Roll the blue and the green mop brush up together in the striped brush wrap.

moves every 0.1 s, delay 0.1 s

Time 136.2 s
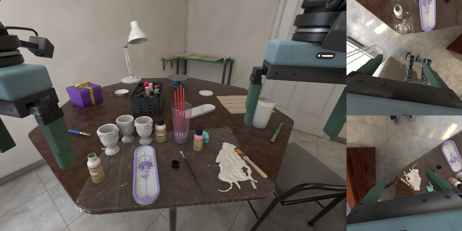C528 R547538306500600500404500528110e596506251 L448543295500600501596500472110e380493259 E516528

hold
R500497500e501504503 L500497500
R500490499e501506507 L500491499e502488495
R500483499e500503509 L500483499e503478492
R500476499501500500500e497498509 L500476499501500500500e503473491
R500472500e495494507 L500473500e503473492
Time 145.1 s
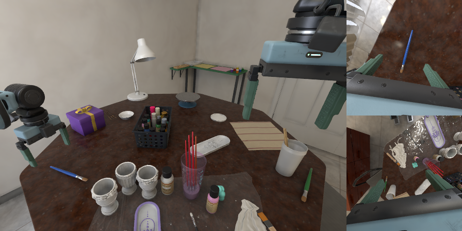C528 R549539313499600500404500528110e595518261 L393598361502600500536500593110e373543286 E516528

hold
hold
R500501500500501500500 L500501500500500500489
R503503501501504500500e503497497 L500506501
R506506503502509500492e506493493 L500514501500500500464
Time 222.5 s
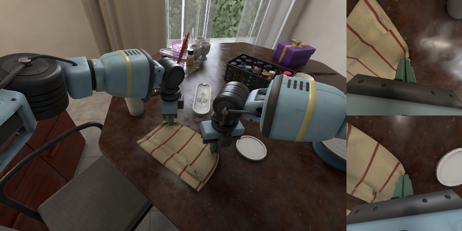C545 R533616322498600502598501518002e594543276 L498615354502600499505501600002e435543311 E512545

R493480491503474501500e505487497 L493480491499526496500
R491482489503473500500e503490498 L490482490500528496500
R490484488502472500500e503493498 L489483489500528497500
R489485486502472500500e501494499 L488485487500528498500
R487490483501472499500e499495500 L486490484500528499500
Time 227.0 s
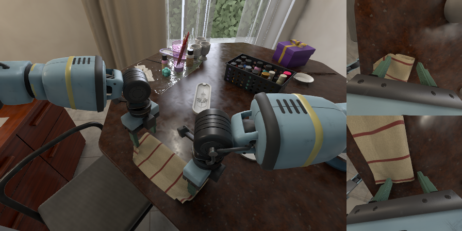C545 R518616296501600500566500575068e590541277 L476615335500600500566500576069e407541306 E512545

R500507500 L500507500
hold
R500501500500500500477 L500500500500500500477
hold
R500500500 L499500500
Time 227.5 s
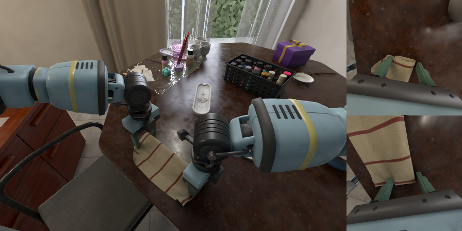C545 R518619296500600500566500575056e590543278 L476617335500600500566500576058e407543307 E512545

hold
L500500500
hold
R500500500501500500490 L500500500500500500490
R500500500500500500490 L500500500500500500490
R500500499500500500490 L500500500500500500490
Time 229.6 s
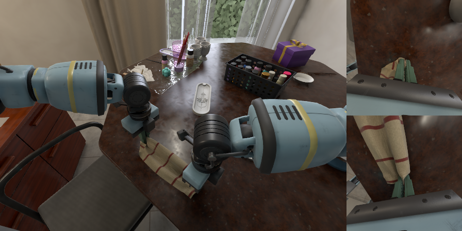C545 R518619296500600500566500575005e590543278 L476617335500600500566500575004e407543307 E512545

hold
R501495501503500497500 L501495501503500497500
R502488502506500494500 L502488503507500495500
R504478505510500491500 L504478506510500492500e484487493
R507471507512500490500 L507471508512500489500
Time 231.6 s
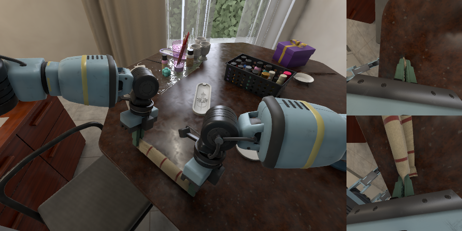C545 R512615289478594474562534571004e594549275 L469613328477594474561535571004e413541308 E512545

R495503494482500516500 L495503494483501516500
R497502496486500511500 L497502496487501512500
R498502498491500507500 L498502498491500508500
R498501499496500504500 Le511502501
L499501499499500501500
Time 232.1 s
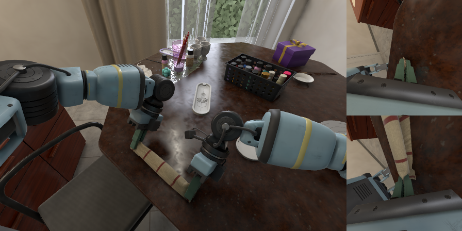C545 R510616287458577452551564558004e597562272 L467615326458577452550564558004e430547311 E512545

hold
L500500500
hold
hold
hold
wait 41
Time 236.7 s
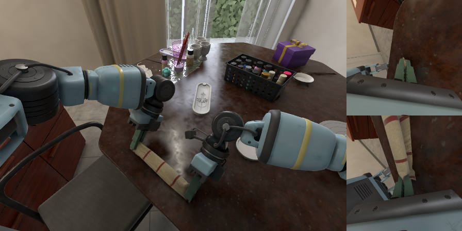C545 R510616286458577452551564558004e597562272 L467615326458577452550564558004e431547311 E512545

hold
hold
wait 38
R499498498500499500514 L498498498499500500514
R498496495500499500516 L496496497
R503494492 L493495501500500500500
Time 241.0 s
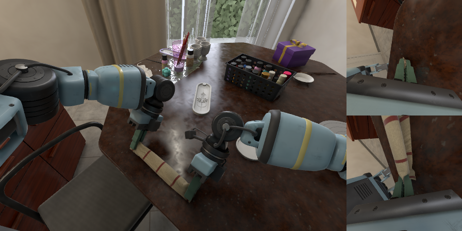C545 R509616286458577452551564558012e597562272 L467614325458576451550564558016e429546311 E512545

R510494490500501499508 L491495506501500500505
R514488488503501497500 L488492510502500499500
R514481487508500493515e515474496 L486488511504500497510
R511470488514500488500 L488481508508500493500
R508462489518500484514 L492474504512500489513
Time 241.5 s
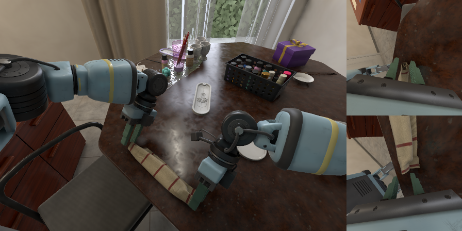C545 R514610280462582456554558561041e603556269 L461610328459579454552561560033e424543310 E512545

R507460491520500483500 L494468503516500486500e457471488
R507463492519500484506 L494464503518500485510
R505471494514500487500 L495466503516500486500
R503480496508500491500 L496471502514500488504
R502490498504499496500 L497479502510500491500
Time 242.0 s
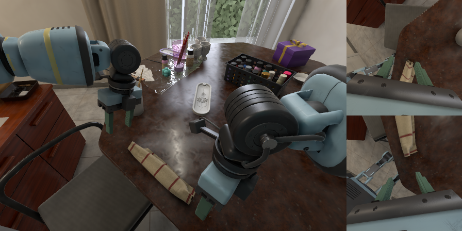C545 R518591276487598486565519574060e601531271 L458594331481596479563528572056e403531304 E512545

L498486502506500494500
R501500500500500500500 L500493501503500497500
hold
hold
hold
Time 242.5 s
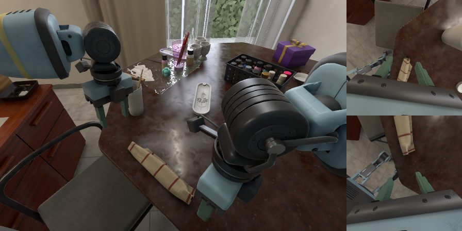C545 R519588275491599490565513574060e600528271 L457587331491599490565514575060e395528299 E512545

hold
hold
hold
hold
hold
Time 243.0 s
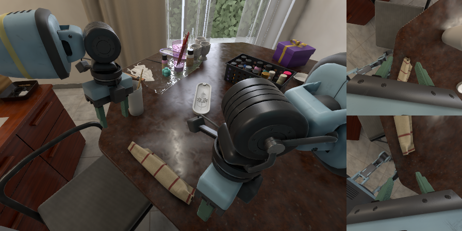C545 R519588275491599490566514574060e600528271 L457587331491599490565514575060e395528299 E512545

hold
hold
hold
hold
hold
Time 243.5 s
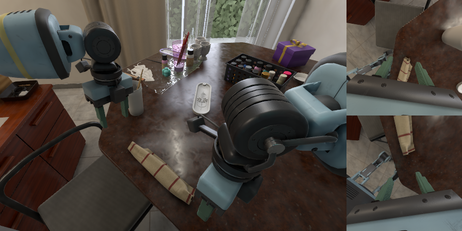C545 R519588275491599490566514574060e600528271 L457587331491599490565514575060e395528299 E512545

done
